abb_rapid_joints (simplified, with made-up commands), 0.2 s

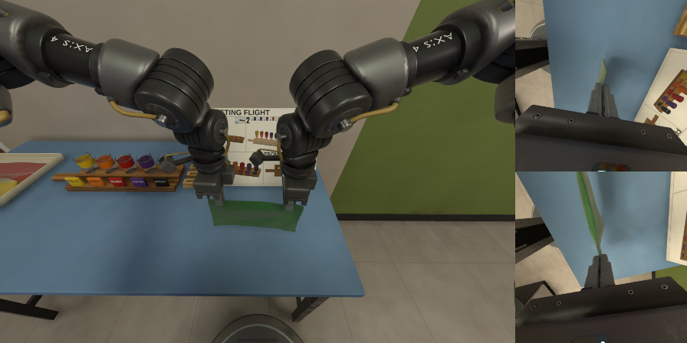R joints 126 12 -105 124 -64 25 -64, 396 -79 985, 0 0 -100, 100 -7 0, 2. L joints 125 16 -106 123 -67 25 104, 410 99 985, 0 0 -100, 100 -7 0, 2. Torso joints 644. Base. Head 0 43. Camera 133 0 1345, 73 0 -68, 0 -100 0
T_ROB_R: MoveAbsJ [125.5,12.2,-105.1,123.6,-64.5,25.0,-63.6], v10, fine, tool0;
T_ROB_R: g_MoveTo 2.0;
T_ROB_L: MoveAbsJ [124.7,15.5,-105.7,122.9,-66.6,24.7,104.0], v10, fine, tool0;
T_ROB_L: g_MoveTo 2.1;
Set_torso [644.1];
Set_base [0.0,0.0,0.0];
Set_head [0.1,43.0];

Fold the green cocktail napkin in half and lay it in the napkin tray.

T_ROB_R: MoveAbsJ [125.3,7.9,-103.7,120.0,-64.6,26.0,-61.4], v150, fine, tool0;
T_ROB_R: g_MoveTo 0.3;
T_ROB_L: MoveAbsJ [125.3,19.9,-106.5,124.8,-67.6,24.8,100.1], v150, fine, tool0;
T_ROB_L: g_MoveTo 3.9;
Set_head [-0.1,43.0];
